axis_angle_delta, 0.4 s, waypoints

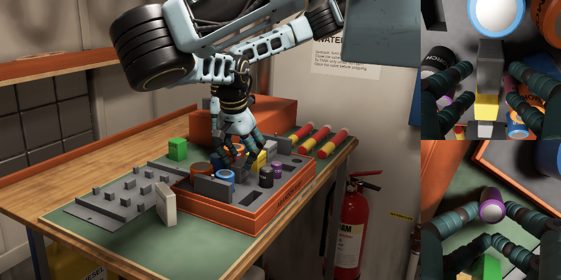R 503 -140 976, 0 0 -100, -57 83 0, 20, tips 19 -17 131, 19 19 131, -19 6 127, -19 -6 127. L 345 22 1015, 1 -25 -97, 100 7 -1, 35, tips 19 25 131, 19 -26 131, -19 -25 131, -19 25 131. Base. Camera -77 761 1382, 53 -77 -36, -83 -56 -1

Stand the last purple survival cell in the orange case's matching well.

right position: -3.6 0.1 7.6; rotation: 0.00 0.02 1.00 16.1; gripper: 0.5; thumb: 0.0 1.3 -0.5; index: 0.0 -2.0 -0.8; middle: 0.0 -0.8 -0.4; ring: 0.0 0.8 -0.4
left position: 0.8 1.8 2.8; rotation: 0.26 0.05 0.97 12.1; gripper: 2.3; thumb: 0.0 -0.4 -0.1; index: 0.0 0.5 -0.1; middle: 0.0 0.5 -0.1; ring: 0.0 -0.4 -0.1
base: 0.1 0.0 0.0
